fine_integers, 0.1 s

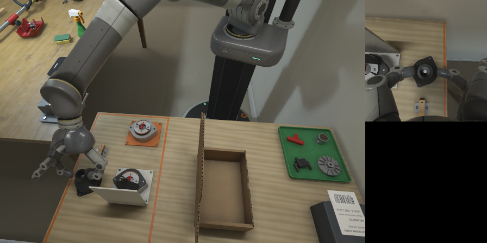R 799 -312 920, 52 16 -84, 29 -96 0, 48, tips 0 -37 158, 30 124 157, 0 35 160, -30 123 159. Camera 872 70 1522, -53 -22 -82, -38 93 -1
79933,-31201,92019,-29009,-4298,-8541,4814,0,-3670,15763,3034,12446,15727,0,3474,16006,-3034,12258,15894

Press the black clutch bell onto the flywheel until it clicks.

79886,-31194,91563,-29013,-4286,-8555,3924,0,-3272,15763,3034,12443,15733,0,3026,16006,-3034,12510,15659
